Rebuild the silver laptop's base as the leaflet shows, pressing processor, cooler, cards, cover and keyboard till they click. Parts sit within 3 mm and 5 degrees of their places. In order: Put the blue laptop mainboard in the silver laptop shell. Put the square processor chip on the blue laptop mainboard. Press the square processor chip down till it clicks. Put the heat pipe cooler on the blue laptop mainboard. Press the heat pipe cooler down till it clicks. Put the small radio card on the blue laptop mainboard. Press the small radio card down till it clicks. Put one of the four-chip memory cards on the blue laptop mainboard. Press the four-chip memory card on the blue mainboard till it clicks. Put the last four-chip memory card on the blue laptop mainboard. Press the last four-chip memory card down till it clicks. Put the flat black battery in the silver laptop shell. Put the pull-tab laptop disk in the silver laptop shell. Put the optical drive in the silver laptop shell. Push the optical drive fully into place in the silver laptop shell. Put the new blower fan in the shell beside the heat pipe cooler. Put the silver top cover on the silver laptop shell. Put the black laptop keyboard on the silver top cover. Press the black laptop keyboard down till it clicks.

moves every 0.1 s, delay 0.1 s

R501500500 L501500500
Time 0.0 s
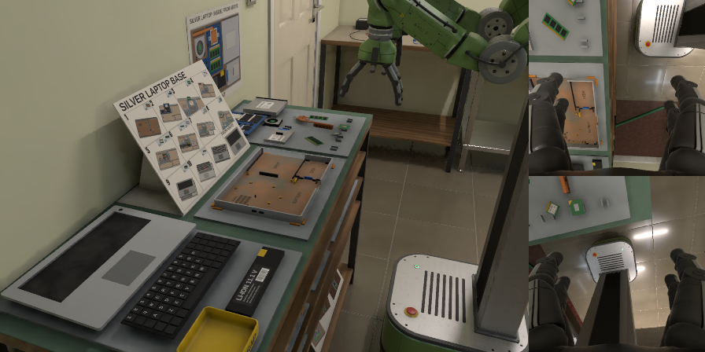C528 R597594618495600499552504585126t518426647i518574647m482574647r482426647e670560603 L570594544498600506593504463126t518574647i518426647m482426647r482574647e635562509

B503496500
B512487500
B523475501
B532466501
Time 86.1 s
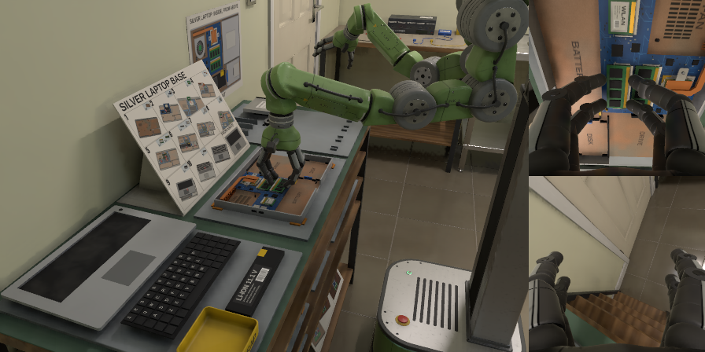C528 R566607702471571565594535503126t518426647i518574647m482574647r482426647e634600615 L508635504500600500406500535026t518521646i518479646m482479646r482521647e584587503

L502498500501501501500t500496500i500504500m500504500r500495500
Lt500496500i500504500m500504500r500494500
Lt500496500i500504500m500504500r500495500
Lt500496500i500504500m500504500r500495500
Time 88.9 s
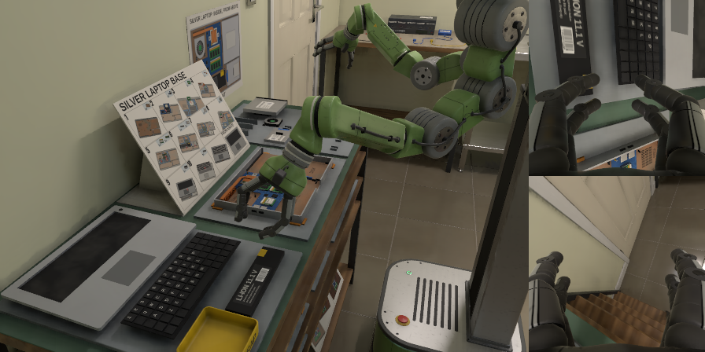C528 R566607702471571564593535503126t518426647i518574647m482574647r482426647e634600616 L493629435454587481415464539042t519529647i518471647m482471647r482529647e584593481

L501504461509499476500
L500504473509500479500
L500504480508500481500
L499502485507500484500
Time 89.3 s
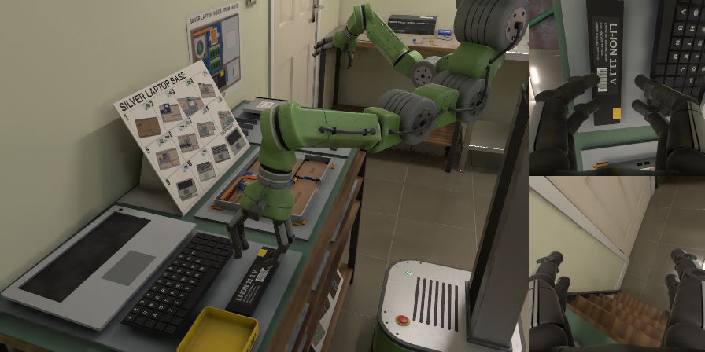C528 R566607702471571565594535503126t518426647i518574647m482574647r482426647e634600615 L494632420486599494407489535042t519529647i518471647m482471647r482529647e565574465

L499500490505500489500
L500497495502500495500
hold
hold
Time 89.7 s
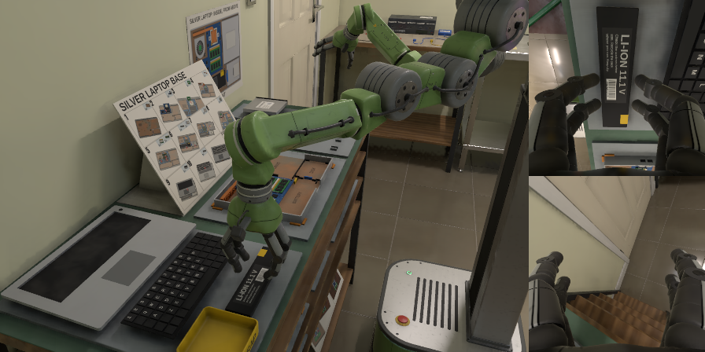C528 R566607702471571565594535503126t518426647i518574647m482574647r482426647e634600615 L494633416500600501406500535042t519529647i518471647m482471647r482529647e557564460

hold
hold
hold
hold
hold
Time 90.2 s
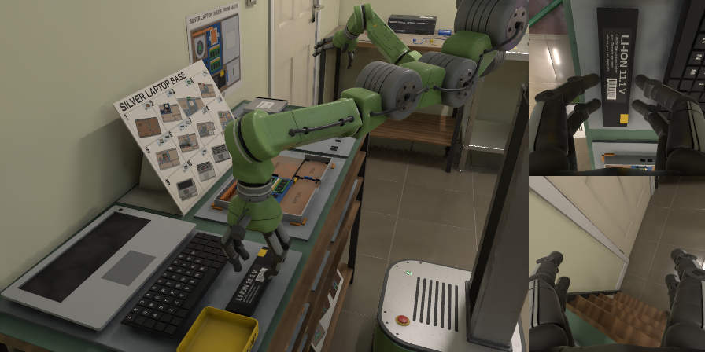C528 R566607702471571565594535503126t518426647i518574647m482574647r482426647e634600615 L494633416500600500406500535042t519529647i518471647m482471647r482529647e558564460

L503505501
L503512501
L503514501
L501510500
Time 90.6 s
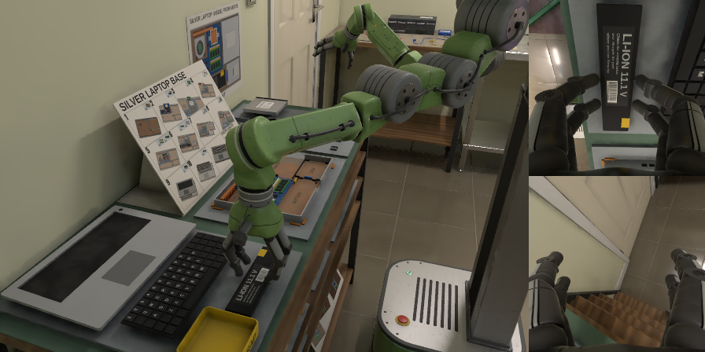C528 R566607702471571565594535503126t518426647i518574647m482574647r482426647e634600615 L494637417500600500406500535042t519529647i518471647m482471647r482529647e558566460

hold
L501500500
hold
Lt500497500i500503500m500503500r500497500
Lt500495500i500505500m500505500r500495500
Lt500498500i500505500
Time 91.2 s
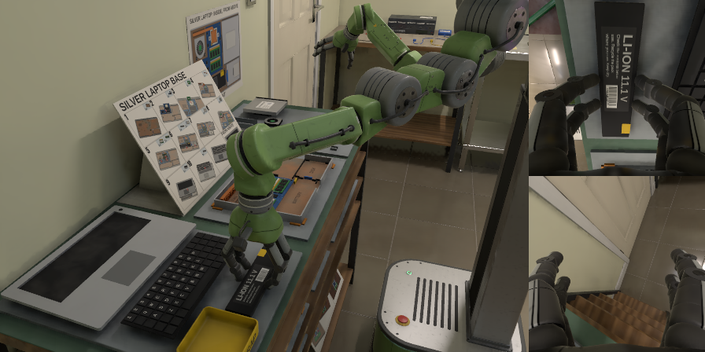C528 R566607702471571565594535503126t518426647i518574647m482574647r482426647e634600615 L494639416500600500406500535041t519528647i518472647m482472647r482528647e558567460

Lt500497499i500504499m500503499r500497499
Lt500492498i500511497m500510497r500490497
Lt500491498i500512497m500511497r500489497
Lt500492498i500512497m500511497r500488497
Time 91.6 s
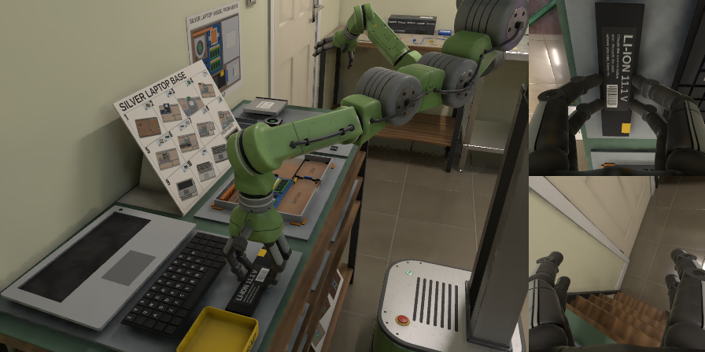C528 R566607702471571565594535503126t518426647i518574647m482574647r482426647e634600615 L494638416500600500406500535031t519523646i518476646m482476646r482525646e558567460

L501497501t500493498i500513497m500513497r500486497
L501493501t500492497i500514496m500514496r500485496
L501486501t500491497i500515495m500515495r500484495
L501482500t500490497i500516495m500516495r500483495
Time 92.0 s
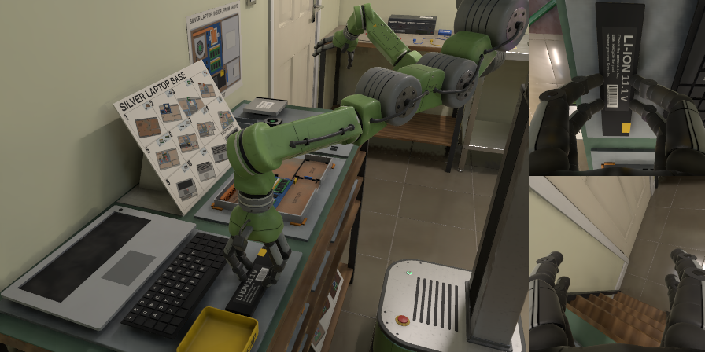C528 R566607702471571565594535503126t518426647i518574647m482574647r482426647e634600615 L494637416500600500406500535031t519523646i518476646m482476646r482525647e558566460

L502486501
hold
hold
hold
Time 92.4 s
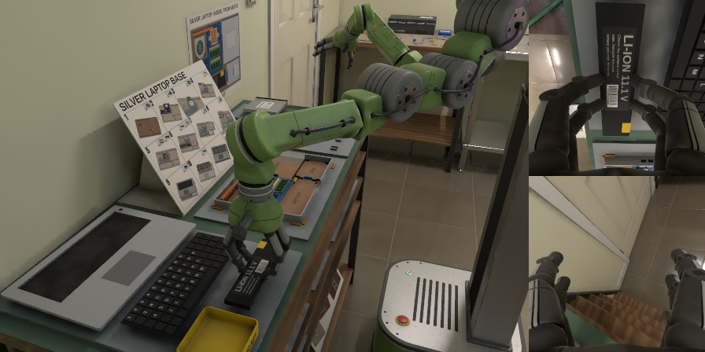C528 R566607702471571565594535503126t518426647i518574647m482574647r482426647e634600615 L494633416500600500406500535031t519523646i518476646m482476646r482525647e558565460

L505492513e506513509
Re499501500 L510486527e513521519
L515483544
L518483555
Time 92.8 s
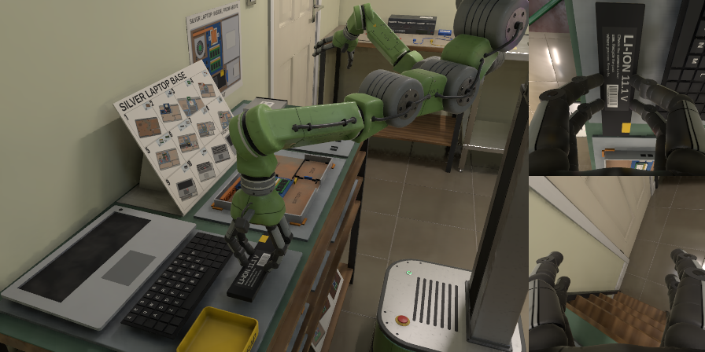C528 R566606702471571565594535503126t518426647i518574647m482574647r482426647e634600615 L496630423499600500406499535031t519523646i518476646m482476646r482525647e563572467

L521487562
L521491564
L521495565
Re499501500 L521498565e527506533
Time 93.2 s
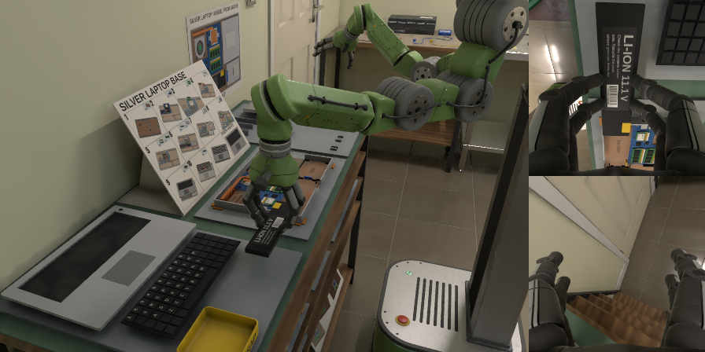C528 R566607702471571565594535503126t518426647i518574647m482574647r482426647e634600615 L504625449499600499406499535031t519523646i518476646m482476646r482525647e576579483

L522502565e526508531
L522504564
L521508561
L518510555
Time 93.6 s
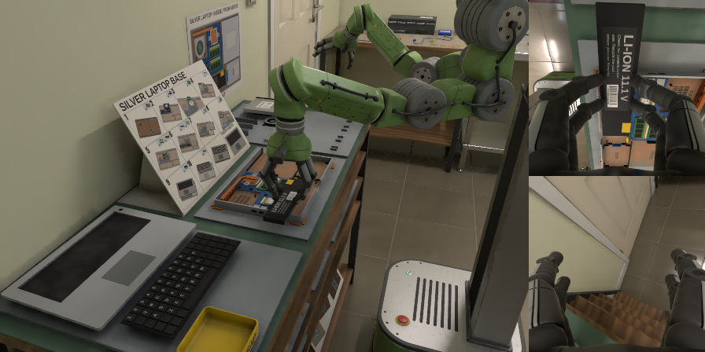C528 R566607702471571565594535503126t518426647i518574647m482574647r482426647e633600616 L513627476499600499406499535031t519523646i518476646m482476646r482525647e588584495

L514512543
L510510529
L506506514
hold
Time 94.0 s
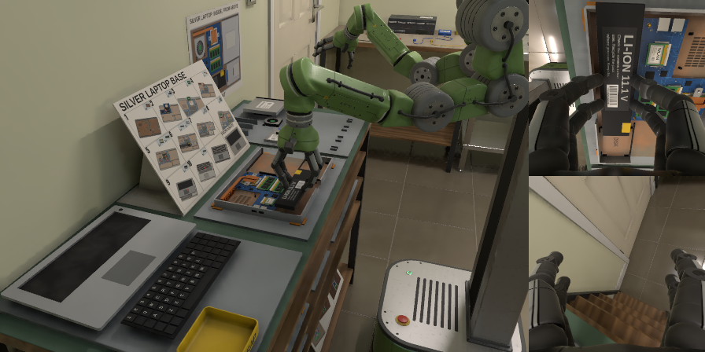C528 R566607702471571565594535503126t518426647i518574647m482574647r482426647e633600616 L518631492499600499406500535031t519523646i518476646m482476646r482525647e593588500

L501499500
hold
L501499500
L501504500
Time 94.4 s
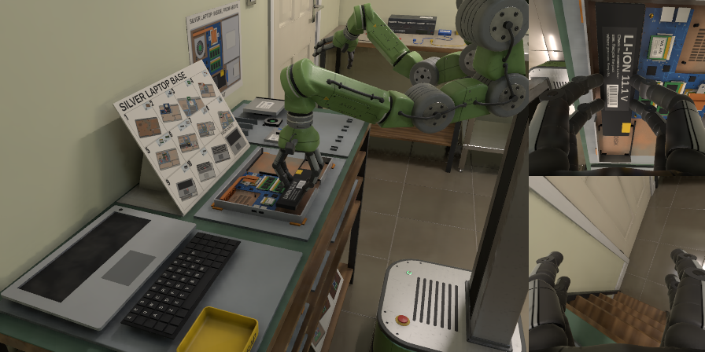C528 R566607702471571565594535503126t518426647i518574647m482574647r482426647e633600616 L518632492500600500406500535031t519523646i518476646m482476646r482525647e593588500

L501508500
L501509500
L500507499
L501506500
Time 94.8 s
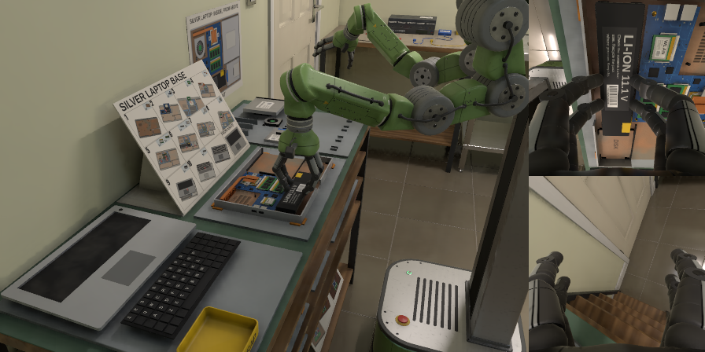C528 R566607702471571565594535503126t518426647i518574647m482574647r482426647e633600616 L518635492500600500406500535031t519523646i518476646m482476646r482525647e593590500

L501505500
L501503500
L501501500r500482494
hold
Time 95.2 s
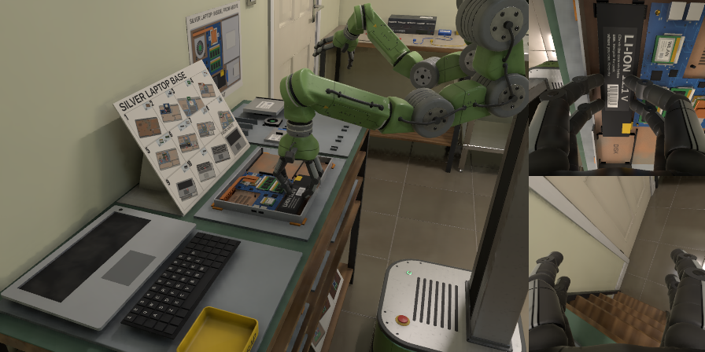C528 R567607702471571565593535503126t518426647i518574647m482574647r482426647e633600616 L518637492500600500406500535021t519514643i518477646m482477646r482526647e593591500

L500502500t500501500
Lt500501500
hold
L501501501
L501500502
L500500502
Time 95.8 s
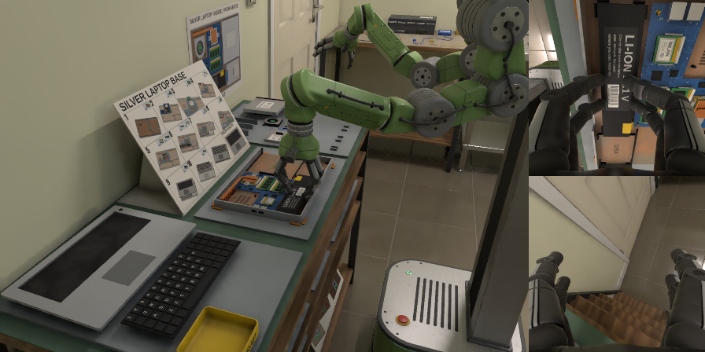C528 R566607702471571565594535503126t518426647i518574647m482574647r482426647e633600616 L518637492500600500406500535021t519514643i518477646m482477646r482526647e593591500

L499501501
hold
L499501500
L499501499
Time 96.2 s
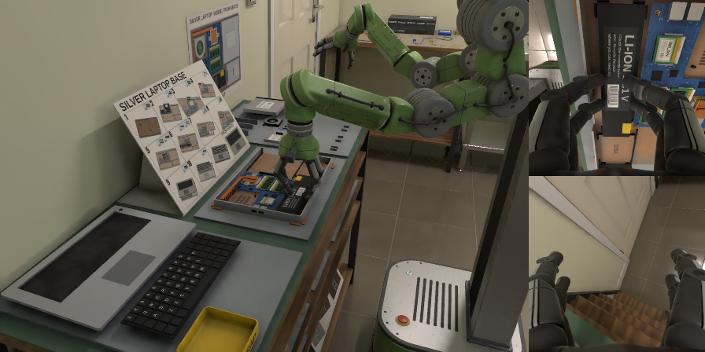C528 R567607702471571565593535503126t518426647i518574647m482574647r482426647e633600616 L518637492500600500406500535021t519514643i518477647m482477646r482526647e593591500

L500501498
L501501499
hold
L502499500
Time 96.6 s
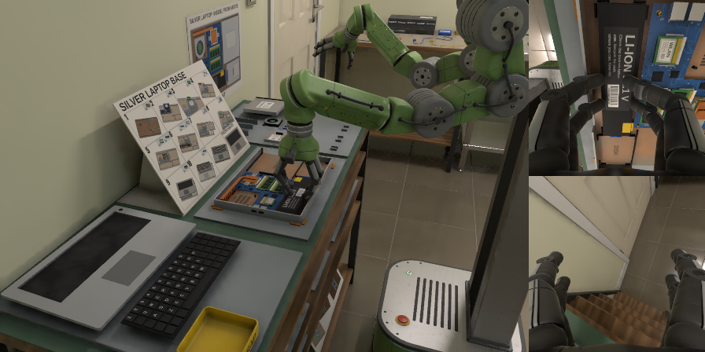C528 R566607702471571564594535503126t518426647i518574647m482574647r482426647e633600616 L518637492500600500406500535021t519514643i518477646m482477646r482526647e593591500

L502499501
L501500502
L500500502i500514495
L499500501
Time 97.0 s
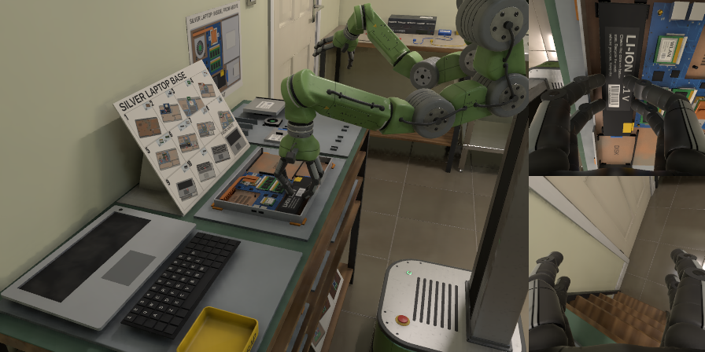C528 R566607702471571565594535503126t518426647i518574647m482574647r482426647e633600616 L518637492500600500406500535020t519514643i518478646m482478646r482527647e593591500

hold
L499500500
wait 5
Lt500501501i500512496m500512496r500483495
Lt500507502i500504498m500504498r500491497
Lt500512503i500497500m500497500r500499499
